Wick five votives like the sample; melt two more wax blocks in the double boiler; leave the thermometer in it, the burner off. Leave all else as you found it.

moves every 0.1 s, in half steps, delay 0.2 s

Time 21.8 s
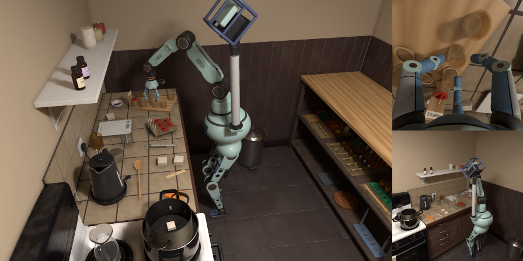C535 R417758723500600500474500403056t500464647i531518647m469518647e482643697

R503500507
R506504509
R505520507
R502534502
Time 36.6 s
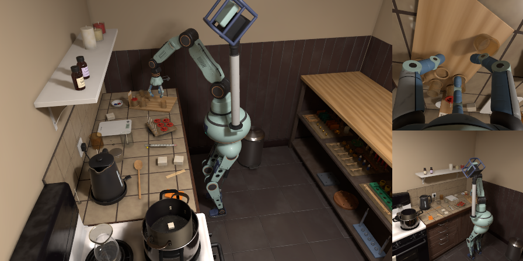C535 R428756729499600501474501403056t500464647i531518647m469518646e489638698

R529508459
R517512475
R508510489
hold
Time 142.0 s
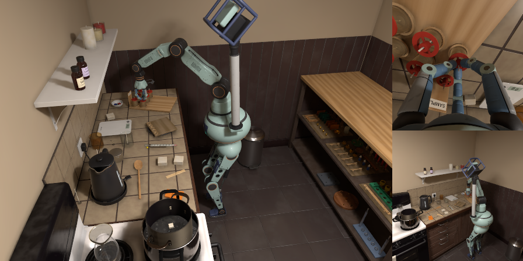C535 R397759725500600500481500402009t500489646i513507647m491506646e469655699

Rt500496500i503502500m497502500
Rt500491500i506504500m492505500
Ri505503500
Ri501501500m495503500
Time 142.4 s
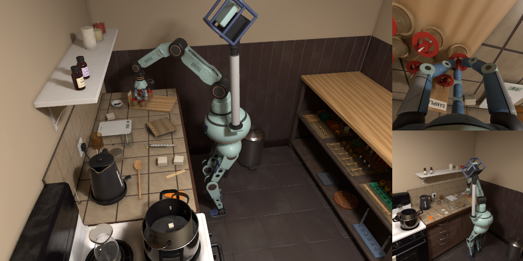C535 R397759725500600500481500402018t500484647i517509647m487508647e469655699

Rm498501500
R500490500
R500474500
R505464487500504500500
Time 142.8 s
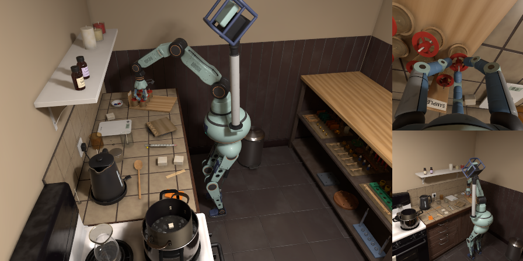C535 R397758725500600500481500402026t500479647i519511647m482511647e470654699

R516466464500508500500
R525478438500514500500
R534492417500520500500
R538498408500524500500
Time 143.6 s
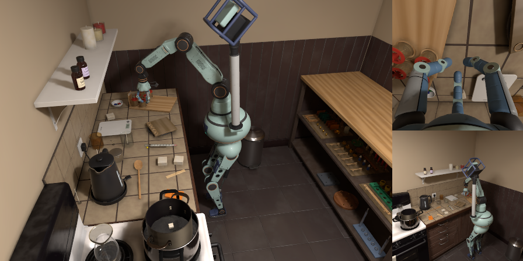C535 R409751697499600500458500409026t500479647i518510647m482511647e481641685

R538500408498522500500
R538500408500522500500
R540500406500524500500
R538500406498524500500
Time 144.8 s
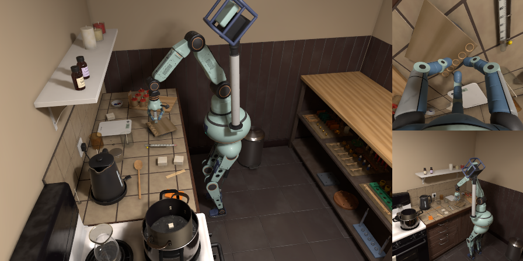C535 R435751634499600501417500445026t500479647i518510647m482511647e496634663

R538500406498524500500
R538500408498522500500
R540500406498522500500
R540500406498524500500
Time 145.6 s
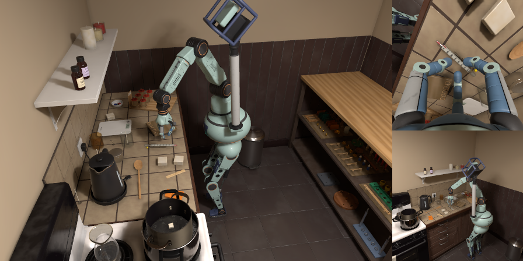C535 R452751592500600501402500478026t500479647i518510647m482511647e499638645

R538514408498524500500
R533522419498524500500
R528530436498524500500
R517534459498520500500
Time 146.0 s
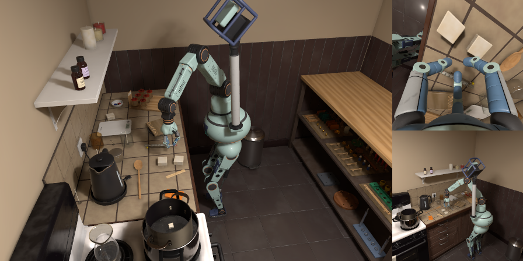C535 R460754573500600501400500497026t500479647i518510647m482511647e500644633

R509532477498514500500
R504522491498510500500
R500508498
hold
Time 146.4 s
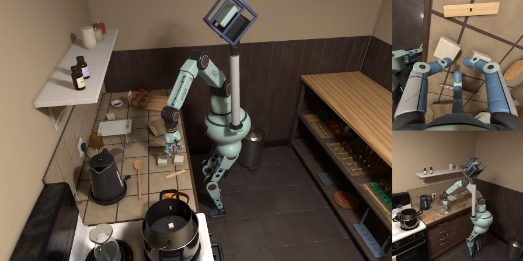C535 R463761566500600500400500509026t500479647i518510647m482511647e499648628

hold
Rt500498500i498499500m501499500
Rt500495500i497498500m503498500
Rt500490503
Rt500490502
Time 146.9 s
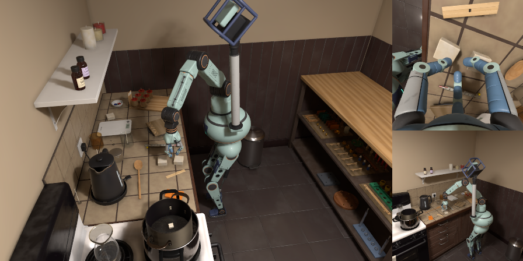C535 R463761566500600500400500509026t500478647i518510647m482510647e499648628

Rt500490502
Rt500490502
Rt500489501
Rt500489501
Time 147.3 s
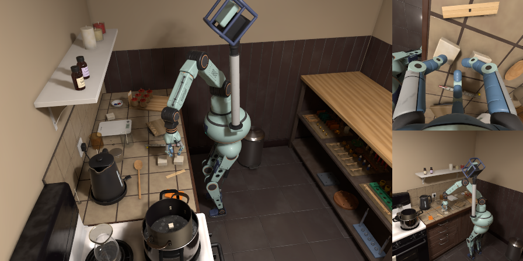C535 R463761566500600500400500509031t500465649i515509647m485509647e499648628

Rt500489500
Rt500489500
Rt500489500
Rt500489499
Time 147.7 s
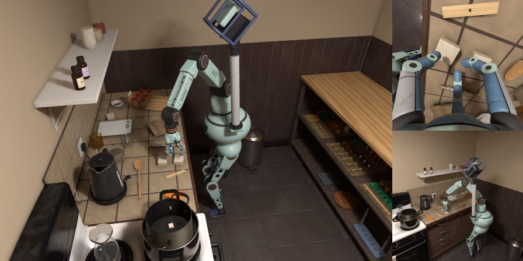C535 R463761566500600500400500509040t500451650i515509647m485509647e499648628

Rt500489499
Rt500497498
Rt500491498
Rt500491498
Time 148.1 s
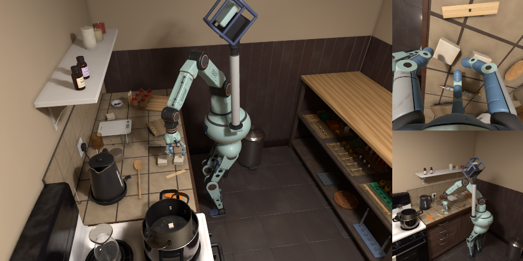C535 R463761566500600500400500509049t500438650i515509647m485509647e499648628

Rt500491498
hold
hold
hold
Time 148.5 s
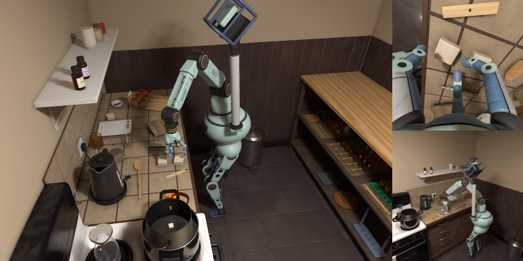C535 R463761566500600500400500509055t500429647i515509647m485509647e499648628

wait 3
R501512504500498500500t500501500
R502524509500496500500
R500534508
R500538502
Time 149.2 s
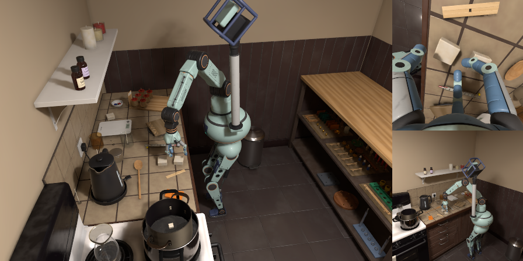C535 R463763567500600500400500508055t500428647i515509647m485509647e499648627

R500538500
R500532500
R500526500
R500518500
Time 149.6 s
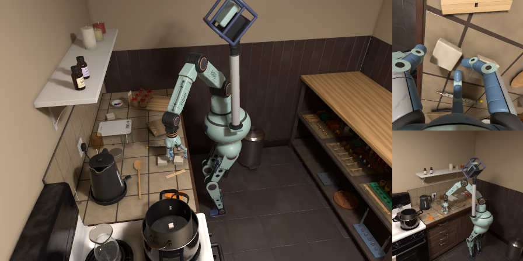C535 R463771568500600500400500507055t500429647i515509647m485509647e497652625

R500510500
hold
hold
hold
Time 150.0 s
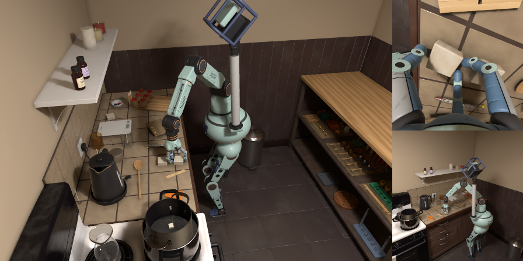C535 R463774568500600500400500507055t500429647i515509647m485509647e496653624

Rt500519502
hold
Rt500518501
Rt500516499
Rt500519499i499498499m500498500
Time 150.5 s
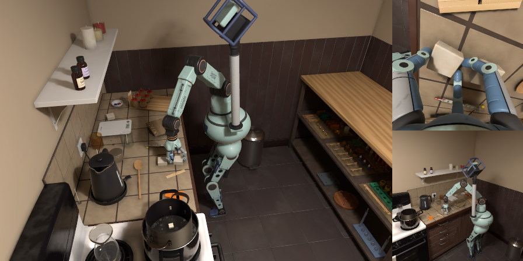C535 R463774568500600500400500507046t500443649i515509647m485509647e496653624

Rt500519498i499496498m500495499
Rt500519498i498491497m500491498
Rt500519497i498489496m502489497
Rt500520497i496488496m504488496
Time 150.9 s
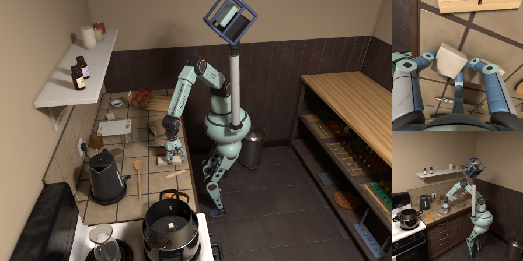C535 R463774568500600500400500507045t500449648i515513647m485513647e496653624

hold
hold
R500484500
R500466500500502500500
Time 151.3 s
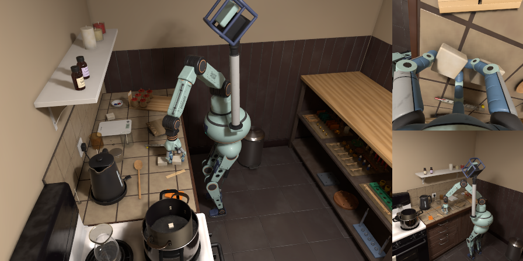C535 R463774568500600500400500507044t500450648i515513647m485513647e496653624

R502448500498514498500
R500434500499528496500
R500424500499534496500
R500418498496536497500
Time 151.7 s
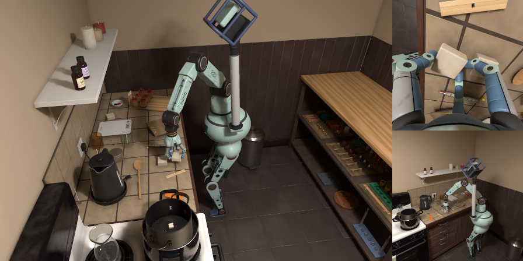C535 R463763568501600499402501518044t500450648i515513647m485513647e499648628

R500414498496536497500
R501416496499534496500
R500416492499534496500
R501416488497534495500
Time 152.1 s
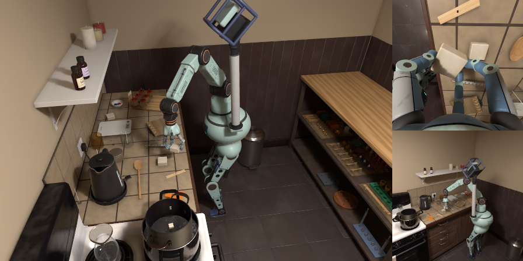C535 R463745567503600496410504544044t500450648i515513647m485513647e502642634

R501418484497534495500
R501418478496536497500
R501424465498536498500
R504436454499534496500
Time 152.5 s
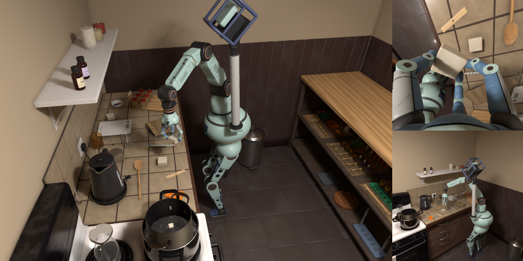C535 R463726563504600493425508566044t500450648i515513647m485513647e505638638

R503460435497534495500
R503480425497534495500
R503494429496534497500
R504500440496534497500
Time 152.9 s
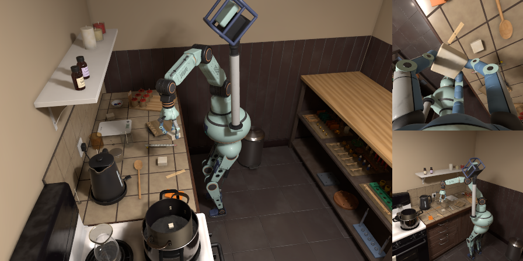C535 R464716550505599491446511583044t500450648i515513647m485513647e504643630

R503500456496534497500
R502500470496532497500
R501500486496520497500
R499500496
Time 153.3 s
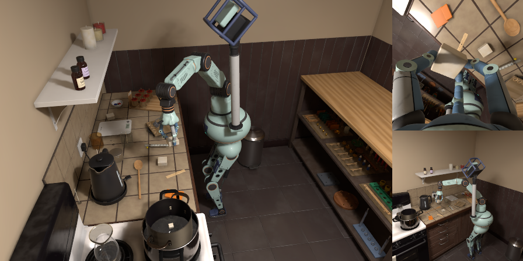C535 R465716539504599488469513594044t500450648i515513647m485513647e503649623

hold
hold
hold
B500502500
B501504500
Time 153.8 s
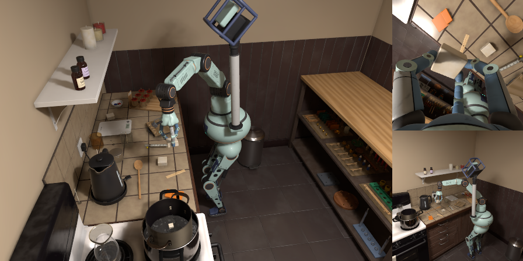C535 R465717538504599487472514595044t500450648i515513647m485513647e503649623

B501507500
B502511500
B503514501
B503517501
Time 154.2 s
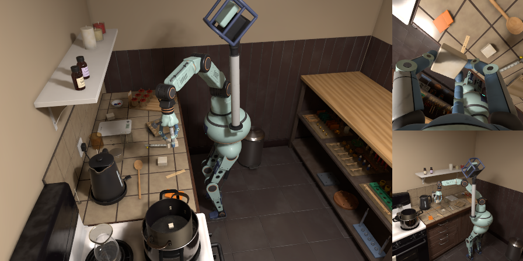C535 R464716536504599487472514595044t500450648i515513647m485513647e503649620

B503519501
B503522500
B504524500
B505526501
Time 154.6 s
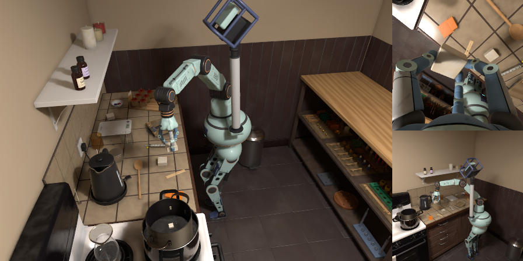C535 R464716527504599487471514595044t500450648i515513647m485513647e502649612

B505529501
B505531501
B506533501
B506535501
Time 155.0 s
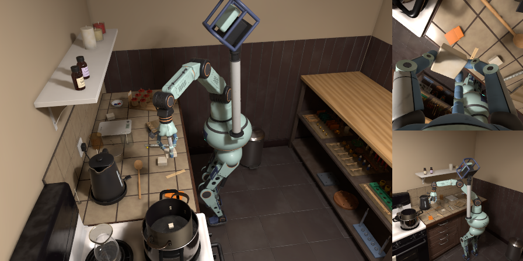C535 R464716514504599487471514595044t500450648i515513647m485513647e502649599

B506536501
B506536501
B506538501
B506538501
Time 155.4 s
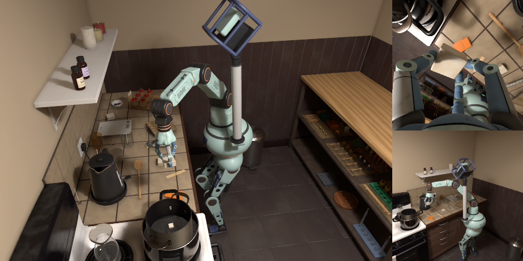C535 R463716498504599487471514595044t500450648i515513647m485513647e501649583

B507538501
B507539501
B507539501
B506538502
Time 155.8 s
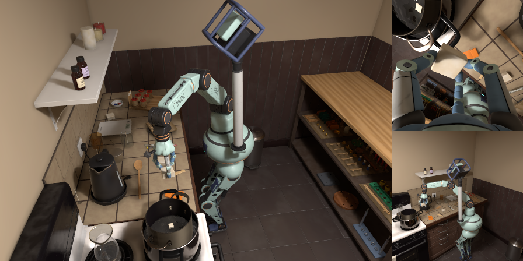C535 R463716480504599487470514595044t500450648i515513647m485513647e500649565

B506538502
B506537501
B506536501
R500500500 B506534501
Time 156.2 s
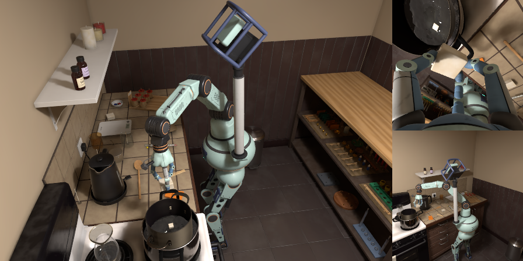C535 R463716463504599487470514594044t500450648i515513647m485513647e500649548

B506533501
B505532501
B505529501
B505527501
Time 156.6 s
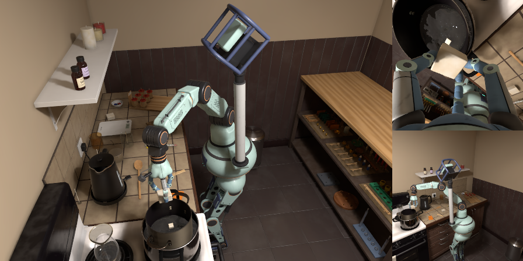C535 R463717447505599487470514594044t500450648i515513647m485513647e499649533

B504524500
B504522500
B503520501
B503517501
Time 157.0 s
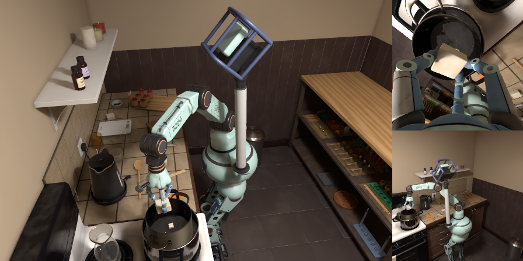C535 R462717436505599487470514594044t500450648i515513647m485513647e499649522

B502514500
B502511500
B501508500
B501505500
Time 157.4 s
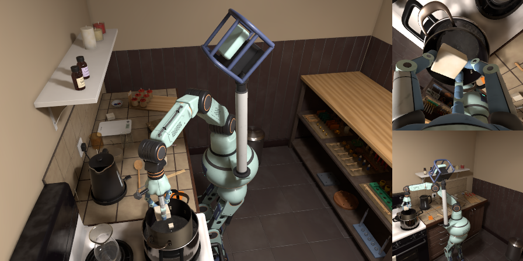C535 R462717429505599487470514594044t500450648i515513647m485513647e499649515

hold
hold
hold
hold
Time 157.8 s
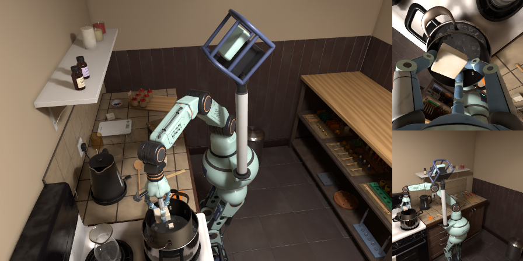C535 R462717428505599487470514594044t500450648i515513647m485513647e499649514

hold
R504522503
R507544506
R505560503
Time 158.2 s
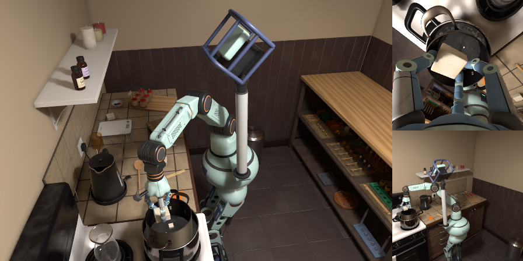C535 R462718428505599487470514594044t500450648i515513647m485513647e499649514

R502570500
R500576500
R500576500
R500566500
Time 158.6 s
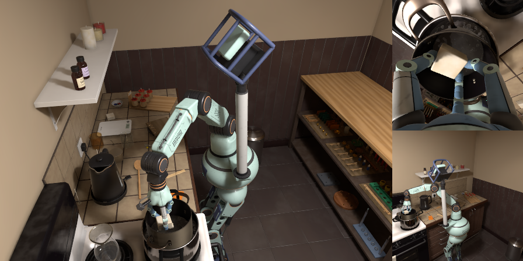C535 R463733429505599487470514594044t500450648i515513647m485513647e498650513

R500550500
R500536500
R500526500
R500512500
